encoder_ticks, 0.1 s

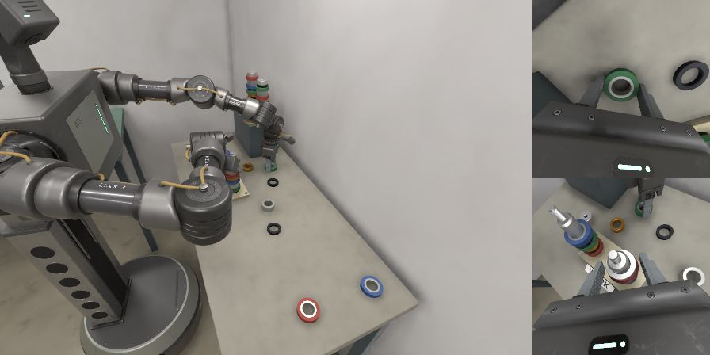R joints 85 24 -90 118 -49 -28 -67, 511 22 126, 37 61 -70, 85 -52 0, 61. L joints 91 -7 -144 30 -56 45 -70, 698 154 14, 0 0 -100, -52 -85 0, 57. Torso joints 698. Base. Camera 457 -729 667, 19 76 -62, 97 -23 1
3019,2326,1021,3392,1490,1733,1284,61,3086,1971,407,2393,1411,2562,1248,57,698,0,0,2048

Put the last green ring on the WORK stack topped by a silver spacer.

3023,2329,1022,3398,1486,1735,1290,61,3099,1979,430,2416,1398,2543,1245,47,698,0,0,2048
